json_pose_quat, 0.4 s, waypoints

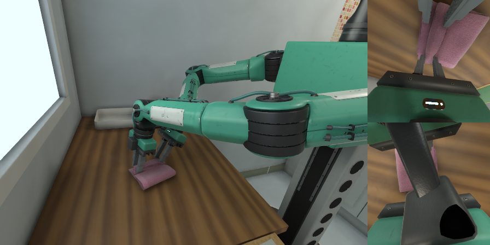R 612 -141 819, 50 21 -84, 41 -91 2, 23. L 697 -100 819, 18 6 -98, -41 91 -2, 23. Base. Camera 710 420 1227, -28 -87 -41, -96 28 8
{"right": {"position": [0.612, -0.141, 0.819], "rotation": [0.051, -0.938, -0.202, -0.277], "gripper": 0.023}, "left": {"position": [0.697, -0.100, 0.819], "rotation": [0.093, -0.210, 0.973, 0.012], "gripper": 0.023}, "base": [0.000, 0.000, 0.000]}

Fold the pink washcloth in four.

{"right": {"position": [0.621, -0.162, 0.819], "rotation": [0.014, -0.940, -0.188, -0.284]}, "left": {"position": [0.707, -0.121, 0.819], "rotation": [0.100, -0.210, 0.972, -0.025]}}
